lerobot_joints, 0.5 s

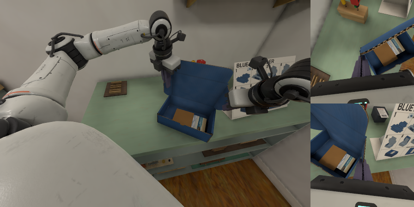R joints 90 21 -80 98 -115 77 40, 564 14 154, 51 26 -82, 58 -81 10, 3. L joints 102 56 -85 103 -95 91 36, 524 290 177, 32 3 -95, -17 -98 -8, 2. Torso joints 305. Base. Head 39 42. Camera 134 52 460, 57 47 -68, 63 -78 0
{"right_j1.pos": 90.3, "right_j2.pos": 21.4, "right_j3.pos": -80.3, "right_j4.pos": 98.2, "right_j5.pos": -115.2, "right_j6.pos": 77.1, "right_j7.pos": 40.5, "right_grip.pos": 2, "left_j1.pos": 102.3, "left_j2.pos": 56.5, "left_j3.pos": -85.3, "left_j4.pos": 103.4, "left_j5.pos": -94.5, "left_j6.pos": 91.3, "left_j7.pos": 36.2, "left_grip.pos": 2, "t1.pos": 305.0, "forward.pos": 0.0, "left.pos": 0.0, "turn_left.pos": 0.0, "pan.pos": 39.1, "tilt.pos": 42.5}

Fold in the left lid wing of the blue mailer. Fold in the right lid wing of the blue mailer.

{"right_j1.pos": 90.0, "right_j2.pos": 9.9, "right_j3.pos": -82.0, "right_j4.pos": 96.5, "right_j5.pos": -126.0, "right_j6.pos": 89.9, "right_j7.pos": 76.5, "right_grip.pos": 0, "left_j1.pos": 101.9, "left_j2.pos": 57.1, "left_j3.pos": -87.2, "left_j4.pos": 113.9, "left_j5.pos": -101.8, "left_j6.pos": 88.7, "left_j7.pos": 69.0, "left_grip.pos": 0, "t1.pos": 305.0, "forward.pos": 0.0, "left.pos": 0.0, "turn_left.pos": 0.0, "pan.pos": 39.1, "tilt.pos": 42.5}
